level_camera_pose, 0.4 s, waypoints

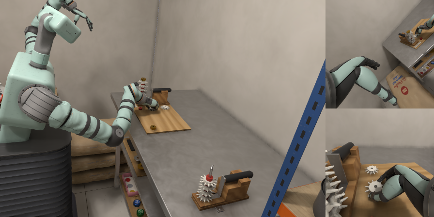R 10 594 1250, 11 76 64, 99 0 -16, 20, tips 13 17 105, 13 62 106, 6 36 62. L -445 246 1482, 0 100 0, -92 0 -38, 81, tips 13 10 103, 18 -89 104, 3 -89 105. Base. Camera 619, 5 43 90, 99 -11 0
R502648562511576564599500484020t500500500i500500500m500500500 L389561621500600500408500462081t500500500i500500500m500500500 B500500500

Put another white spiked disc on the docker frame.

R503649562511576564599500484003t500510498i501491498m500500497
